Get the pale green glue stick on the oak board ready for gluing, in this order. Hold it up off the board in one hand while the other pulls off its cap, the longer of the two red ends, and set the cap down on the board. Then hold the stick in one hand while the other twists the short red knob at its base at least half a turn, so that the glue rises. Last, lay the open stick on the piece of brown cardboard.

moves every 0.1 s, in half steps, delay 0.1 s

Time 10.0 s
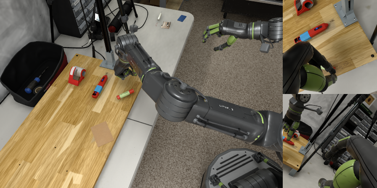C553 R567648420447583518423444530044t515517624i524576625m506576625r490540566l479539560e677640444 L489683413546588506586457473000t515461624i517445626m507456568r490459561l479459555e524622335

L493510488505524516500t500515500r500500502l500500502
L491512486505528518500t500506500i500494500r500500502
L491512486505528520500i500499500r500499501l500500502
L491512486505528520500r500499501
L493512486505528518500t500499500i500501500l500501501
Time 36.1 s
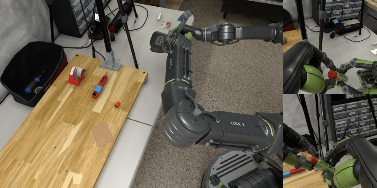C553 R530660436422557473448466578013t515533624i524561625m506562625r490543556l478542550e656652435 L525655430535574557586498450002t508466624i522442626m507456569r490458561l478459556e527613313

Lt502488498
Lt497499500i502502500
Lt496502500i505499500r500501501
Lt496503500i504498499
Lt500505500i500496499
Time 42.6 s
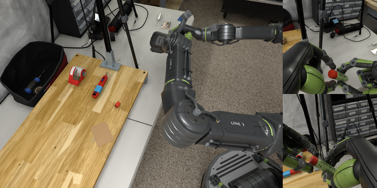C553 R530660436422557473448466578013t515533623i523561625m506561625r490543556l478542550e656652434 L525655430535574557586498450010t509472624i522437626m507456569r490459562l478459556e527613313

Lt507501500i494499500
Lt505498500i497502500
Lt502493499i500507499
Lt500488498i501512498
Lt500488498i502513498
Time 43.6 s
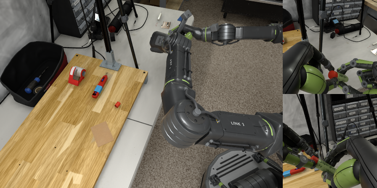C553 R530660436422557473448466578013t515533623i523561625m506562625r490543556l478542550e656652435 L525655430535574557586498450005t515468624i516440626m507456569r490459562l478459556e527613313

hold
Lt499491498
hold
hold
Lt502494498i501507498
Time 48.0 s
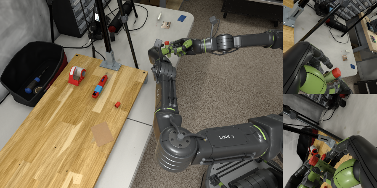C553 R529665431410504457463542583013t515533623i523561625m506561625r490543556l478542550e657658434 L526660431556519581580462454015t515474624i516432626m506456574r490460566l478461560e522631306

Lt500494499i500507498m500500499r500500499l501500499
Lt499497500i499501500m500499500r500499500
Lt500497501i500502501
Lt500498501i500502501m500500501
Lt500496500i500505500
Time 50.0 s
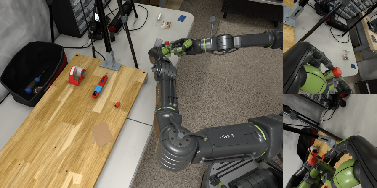C553 R529665431410504457463542583018t515531624i524563625m507564626r490543556l478542550e657658434 L526661431556519581580461454004t516467624i518440626m506456564r490459557l479460552e522631306

Ri500506500m500506499r500496504l501498505 Lm500499498l500499499
Rm500503499r500499505l500498504 Lr500499499
Ri500501500m500501500r500499503l501498505
R504496502t500494500i500505500m500505500r500501504l500499504
R508496504l501499504
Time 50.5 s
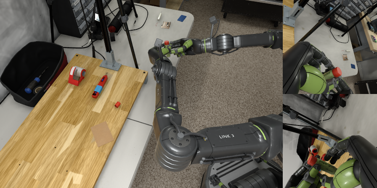C553 R529665431410504457463542583029t515525624i524569625m507570625r490541561l479539556e657658434 L526660431556519581580461454005t515467624i518440626m506455562r490457556l478459551e522631306

R518496507r500500503l500500502 L500500494498500502500
R531496510l500500501 L491504484494498502500t504480493
R541496516r500500502l500500501 L476510471486496505500
R551496523r500499501 L459518454478494509500
R551496523r500499501 L449524443473492511500
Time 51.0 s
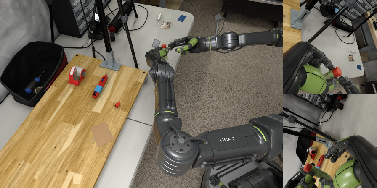C553 R535665434410504457463542583039t515520624i524574625m507574625r490541565l478539559e663658437 L521663427554527580582461458005t516467624i518440626m506455562r490457556l478459551e522632304

R541496518r500499501 L442528435469490512500
R524496509e519492509 L438528433467490512500
R512496503e506492504 L436528433467490514500
Re498496500 L438530433467490514500
L438530433467490514500
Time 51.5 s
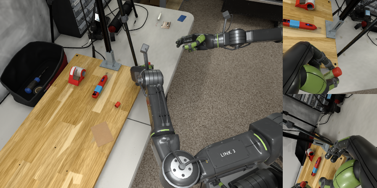C553 R543664437410504457463542583040t515520624i524574625m507574625r490540566l479539560e671658441 L503673408541557571590462479005t516467624i518440626m506455562r490457556l478459551e524643294

L438528435467490514500
L438528435467490514500
L436528435467490514500
L436530435467488514500
L438530435467488514500t504479493i501520492
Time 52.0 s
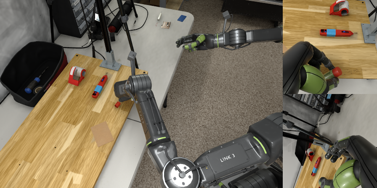C553 R543664438410504457463542583040t515520624i524574625m507574625r490540566l479539560e671658441 L486682392529578556595468495005t516467624i518440626m506455562r490457556l478459551e524647293

L439530437467490514500
L439530437465490514500
L439530437467490514500
L439530437467490514500e495478514
L439532437467490514500
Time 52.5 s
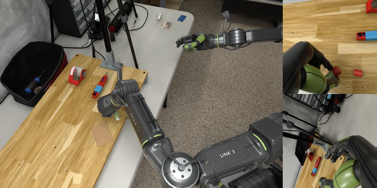C553 R543664438410504457463542583040t515520624i524574625m507574625r490540566l479539560e671658441 L467693373513595528598483513005t519467624i516440625m506455562r490457556l478459551e524642295

L445532445469490514500
L451532453471490514500
L466534464475492511500t500480493
L481536481480494509500
L494532492486496507500
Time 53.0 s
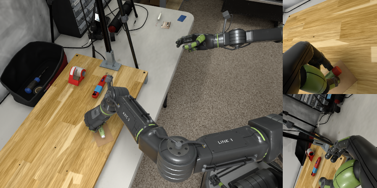C553 R543664438410504457463542583040t515520624i524574625m507574625r490540566l479539560e671658441 L455702361503600506597496523005t518467624i516440625m506455562r490457556l478459551e522635302

L500520498490498505500
L504510500494498502500
hold
hold
Lt499480493
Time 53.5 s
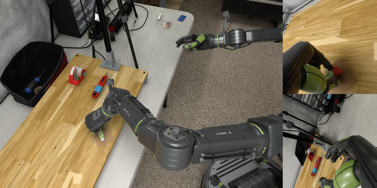C553 R543664438410504457463542583040t515520624i524574625m507574625r490540566l479539560e671658441 L454707360500600499597500525005t518467624i516440625m506455562r490457556l478459551e521632308

hold
L502498500
L502502500498500500500
L504504500
L504504500
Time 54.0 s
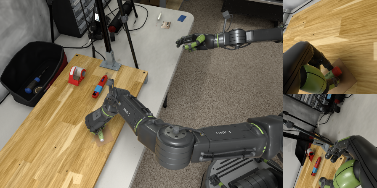C553 R543664438410504457463542583040t515520624i524574625m507574625r490540566l479539560e671658441 L454707360500600498597500525005t517467624i516440625m506455562r490457556l478459551e521632308

L502504498
L502504498500500500500
L502506498
L502496498
hold
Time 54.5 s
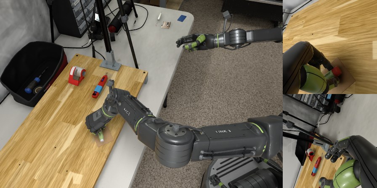C553 R543664438410504457463542583040t515520624i524574625m507574625r490540566l479539560e671658441 L454708361500600498597500524005t517467624i516440625m506455562r490457556l478459551e521632309

hold
hold
hold
Lt499480492
Lt499484494i503516494
Lt500494498i501506498
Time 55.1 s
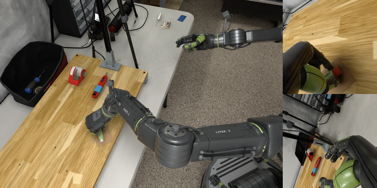C553 R543664438410504457463542583040t515520624i524574625m507574625r490540566l479539560e671658441 L454708360500600498597500525005t516467624i516440625m506455562r490457556l478459551e521632309

Lt502501500i500499500
Lt502503500i499497500
Lt501504500i499496500
Lt500508500i500491500m500500502r500502503l501502502
Lt499506500i500493500m500501507r500502506l501502505
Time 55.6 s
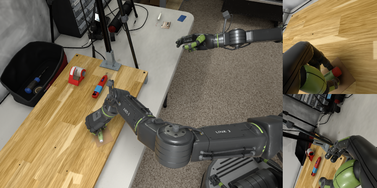C553 R543664438410504457463542583040t515520624i524574625m507574625r490540566l479539560e671658441 L454708360500600498597500525011t516472624i515435625m506455562r490457556l478459551e521632309

Li500496500m500501505r500502506l500501504
Lt499504500i500497500m500501508r500500502l500501503
L504494500t500506500i500494500m500500506r500500502l500500502
L504488498m500500505r500500502
L504478498t500503500r500501503l500500502
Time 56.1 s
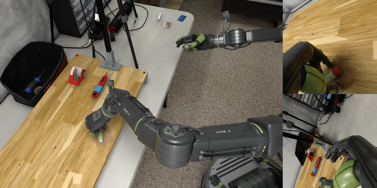C553 R543664438410504457463542583040t515520624i524574625m507574625r490540566l479539560e671658441 L454708360500600498597500525024t515480624i515426625m506457573r490460563l478461556e521632309

L506468500r500500502
L510454499r500500502l500500502
L514442501l501500502
L516436501
L516438501
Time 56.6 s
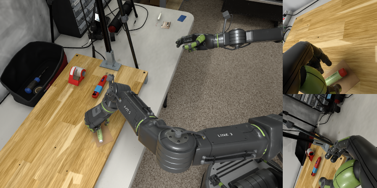C553 R543664438410504457463542583040t515520624i524574625m507574625r490540566l479539560e671658441 L456697361500600498597500524027t515482624i515424625m506457574r490460566l479461559e522631305

L514452499
L510466499
L506482500
hold
hold
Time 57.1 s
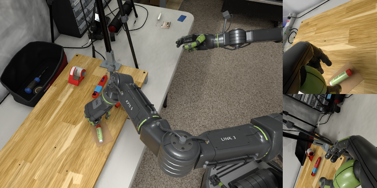C553 R543664438410504457463542583040t515520624i524574625m507574625r490540566l479539560e671658441 L458688361500600498597500524027t515482624i515424625m506457574r490460566l479461560e523630303

hold
hold
hold
hold
hold
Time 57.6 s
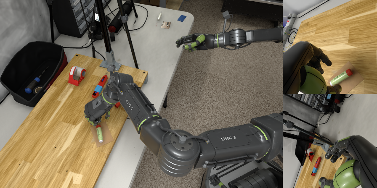C553 R543664438410504457463542583040t515520624i524574625m507574625r490540566l479539560e671658441 L458689361500600498597500524027t515482624i515424625m506457574r490460566l479461560e523630303

hold
hold
hold
hold
hold
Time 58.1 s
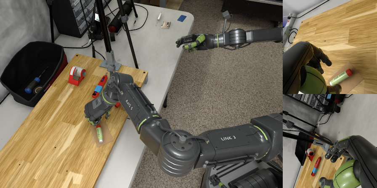C553 R543664438410504457463542583040t515520624i524574625m507574625r490540566l479539560e671658441 L458689361500600498597500524027t515482624i515424625m506457574r490460566l479461560e523630303

done
